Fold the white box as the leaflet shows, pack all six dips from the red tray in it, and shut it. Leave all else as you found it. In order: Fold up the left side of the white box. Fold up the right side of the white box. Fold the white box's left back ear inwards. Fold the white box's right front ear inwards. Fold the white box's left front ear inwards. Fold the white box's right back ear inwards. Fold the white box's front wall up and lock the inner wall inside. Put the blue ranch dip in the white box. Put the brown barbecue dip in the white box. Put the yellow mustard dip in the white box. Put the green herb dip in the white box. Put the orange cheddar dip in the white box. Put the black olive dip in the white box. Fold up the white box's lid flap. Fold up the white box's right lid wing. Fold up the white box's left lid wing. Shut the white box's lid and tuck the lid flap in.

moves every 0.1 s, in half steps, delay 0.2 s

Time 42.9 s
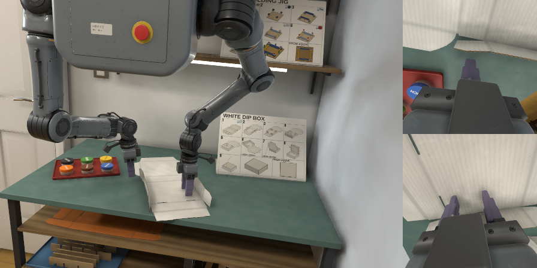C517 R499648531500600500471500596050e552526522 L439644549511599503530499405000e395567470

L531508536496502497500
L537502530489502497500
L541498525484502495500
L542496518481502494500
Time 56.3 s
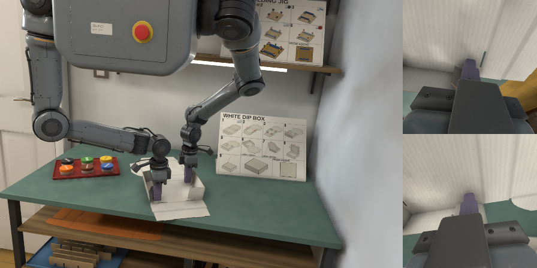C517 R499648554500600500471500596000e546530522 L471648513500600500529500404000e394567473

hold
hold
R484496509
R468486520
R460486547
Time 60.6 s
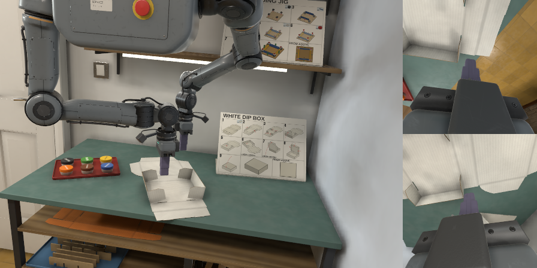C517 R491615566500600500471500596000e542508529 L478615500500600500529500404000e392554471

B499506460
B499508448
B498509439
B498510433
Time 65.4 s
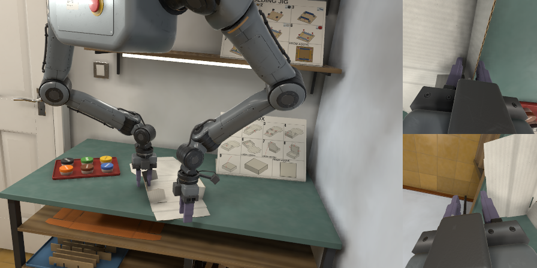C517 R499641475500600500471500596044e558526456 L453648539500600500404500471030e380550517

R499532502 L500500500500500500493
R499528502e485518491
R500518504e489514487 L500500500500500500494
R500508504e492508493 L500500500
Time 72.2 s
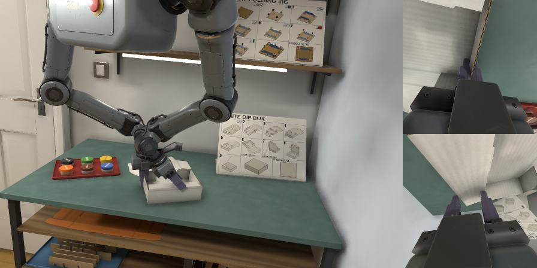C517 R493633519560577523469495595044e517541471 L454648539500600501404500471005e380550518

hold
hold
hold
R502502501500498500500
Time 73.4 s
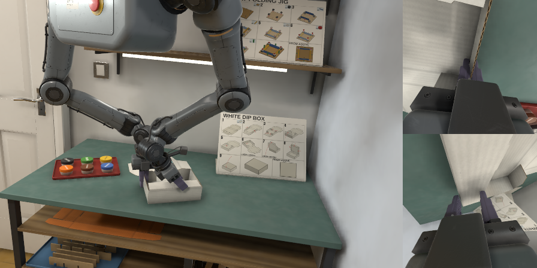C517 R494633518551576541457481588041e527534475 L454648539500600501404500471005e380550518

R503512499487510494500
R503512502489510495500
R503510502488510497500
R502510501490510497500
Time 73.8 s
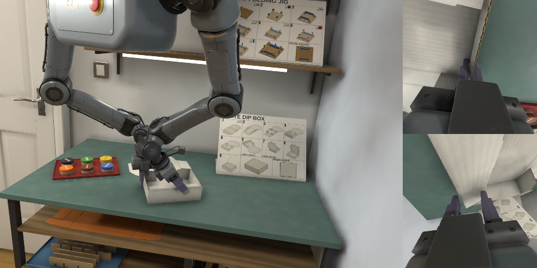C517 R494635518557577529464492593045e520539473 L454648539500600501404500471005e380550518

R501512498492508498500
R501512498492506498500
R501508498494504499500
hold
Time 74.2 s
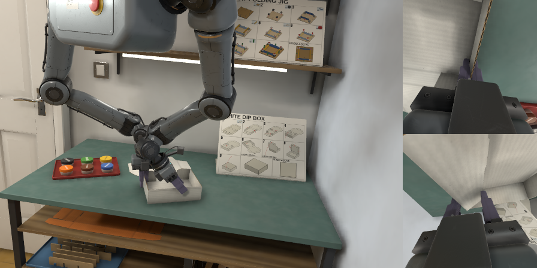C517 R495637519560578519470499595045e515540472 L454648539500600501404500471005e380550518

hold
R503510495499500502500
R505520491498500503500
R505522489498500503500 L500498500
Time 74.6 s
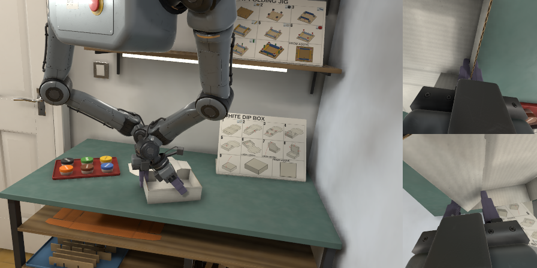C517 R495638518560578518471500596045e514540472 L453648539500600501404500471005e380550518

R505520489500500504491 L500496500
R505516489500500504500 L500496500
R505512489498500503500 L500496500
R503508490 L500496500
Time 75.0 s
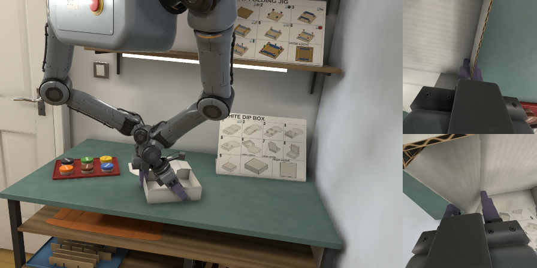C517 R496642516557580518470500596043e516540472 L454647539500600501404500471005e379550518

R502506492497500501500
hold
R502504497497500501491 L499498502500498500530
hold
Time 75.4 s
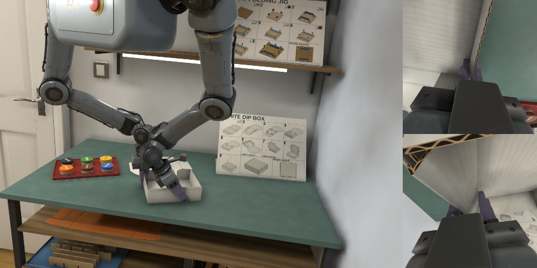C517 R496643515556581518470500596030e516540472 L454647539500600501404501472006e379550517

R502502497498500499491
hold
R500500500500500500491
hold
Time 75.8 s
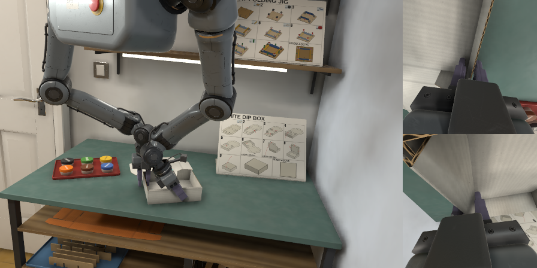C517 R496643515556581517470500595021e517540472 L454647539500600501404501471035e379550517

R500500500498500499493
hold
hold
hold
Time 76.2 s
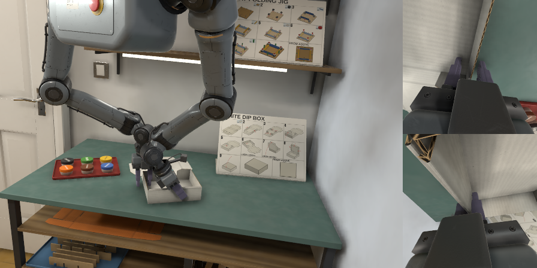C517 R496643515556581517470500596011e516540472 L454647539500600501404500471036e379550517

hold
hold
hold
R500502500501500494500 L500480500
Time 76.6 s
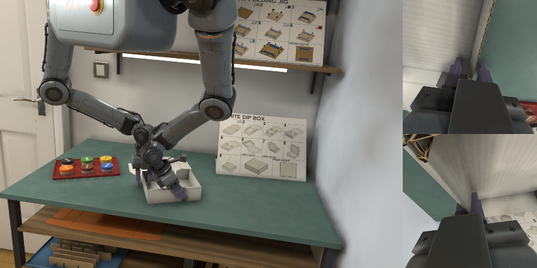C517 R496643515556581517470500596011e516540472 L454647539500600501404500471036e379550517

R498504499505500489500 L500458500
R497506498503500488500 L498438499
R497510498503500488500 L500428500
R497512498502500489500 L497436501
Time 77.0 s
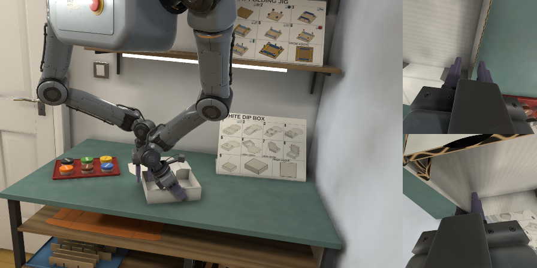C517 R496643515561577519471500596011e512541472 L454638539501600501404501471036e377549514

R495514497502500489500 L496450500
R495516497503500490500 L495472501
R495518497503500490500
R493518496
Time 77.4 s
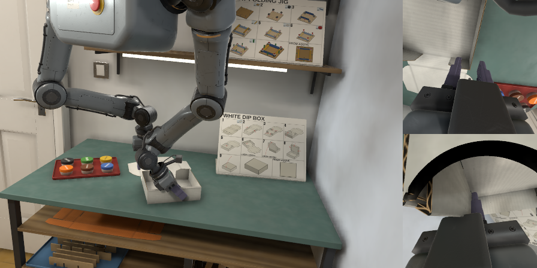C517 R496644515564574520470500596011e510541472 L454627539501600501404501470036e379551506

R493518496502500489500e465506493 L494500499
R494518494
hold
hold
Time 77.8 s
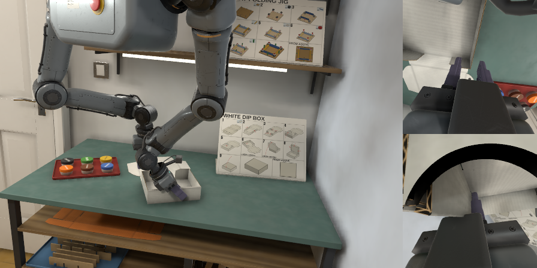C517 R496644515564574520470500595011e510541472 L454627539500600501404501471036e379550506

hold
hold
hold
hold
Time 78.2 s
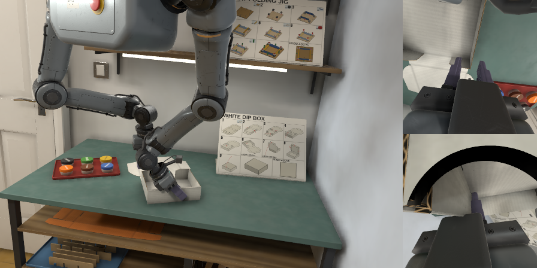C517 R496644515564574520470500595011e510541472 L454627539500600501404501471036e379551506

L489498498
hold
hold
hold
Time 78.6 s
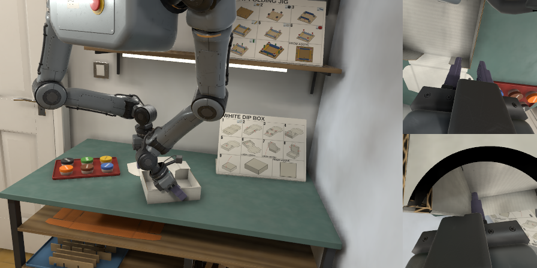C517 R496644515564575520470500595011e510541472 L454627539501600501404501471036e379550505

hold
hold
Re467510492
Re475514483
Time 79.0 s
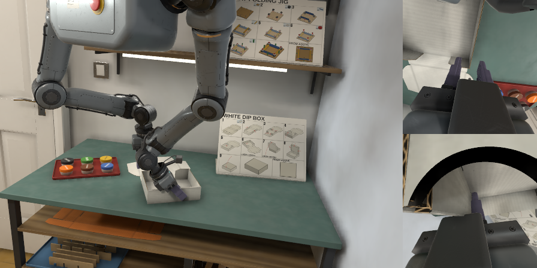C517 R496644516564575520470500595011e510541472 L454627539500600501404501471036e379550505

Re476514481
Re475512483
Re474512484
R496516491504504486500
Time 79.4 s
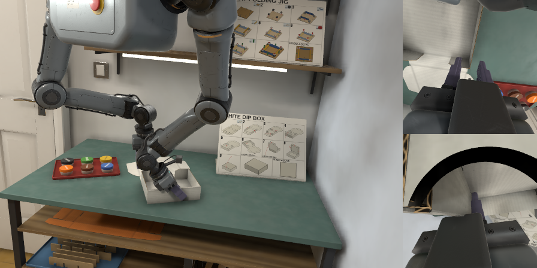C517 R496644516563575520469500595011e514543467 L454627539500600501404501471036e379550505

R496518491
R496518491505504484500
hold
hold
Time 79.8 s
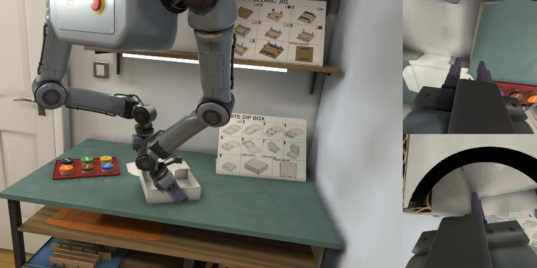C517 R496644516563575521469500595011e514543466 L454627539500600501404501471036e379550505

hold
hold
R496522491
R496524491
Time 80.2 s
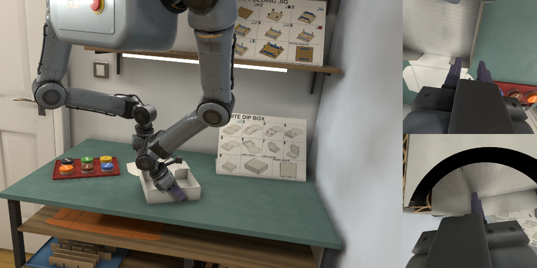C517 R496644516563575521469499595011e515543466 L454627539500600501404501471036e379550505

hold
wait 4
R496520491502504485523
R498516492501504487500
R498512492502504489500
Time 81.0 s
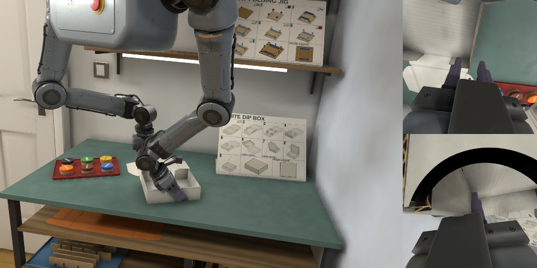C517 R496644516563575521469499595011e515543466 L454627539501600501404501471036e379550505

R498506492502504489500
R500502493501502491500
R500498493500502496500
R501488494498502503500
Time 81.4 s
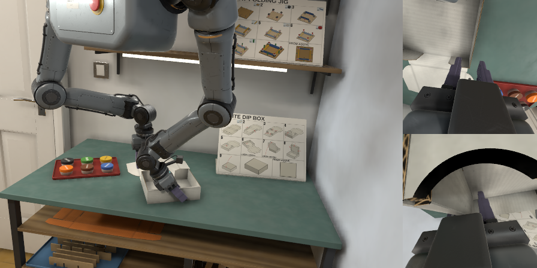C517 R496644515562576520470500595034e516544465 L453627539500600501404501471036e379551505

R502476497494502513500
R502468501494500522500
R499464502492500528500
R497464501491500530500
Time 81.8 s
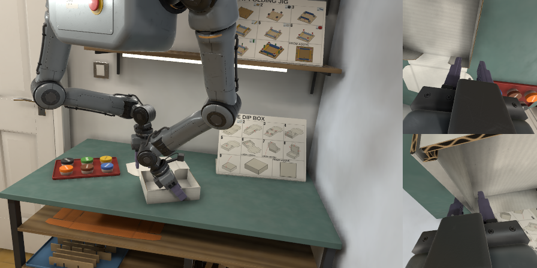C517 R495640514556581516471501596034e524544461 L453627539500600501404501471036e379550505

R497468498491500530500
R494478499490500532500e506516443
R494486499490500532500e492518448
R492488498490500532500
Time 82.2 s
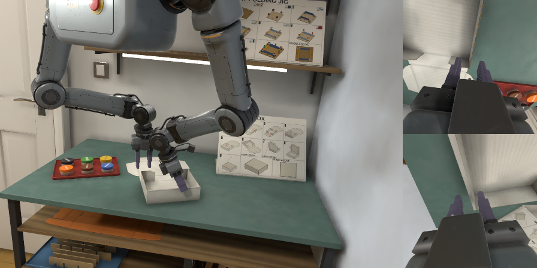C517 R494632514532594510470500596034e529546449 L453627539500600501404501471036e379550505

R492486498490500532500
R491486499490500532500
R491488499491500530500
R494494499494500517500
